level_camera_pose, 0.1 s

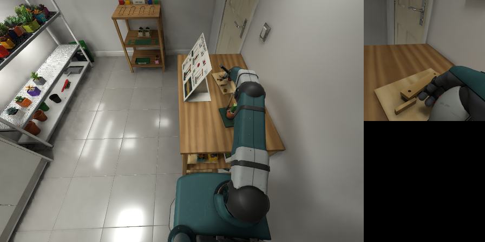R 309 695 846, -35 86 36, 71 0 70, 42, tips 15 19 124, 21 75 126, 4 75 126. Base. Head 3 56. Camera 756, 0 83 55, 100 0 0
R577674461465586536571500570042t500500500i500500500m500500500 B500500500 E500500

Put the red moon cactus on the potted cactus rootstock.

R577674462465586536571500570042 B505500491
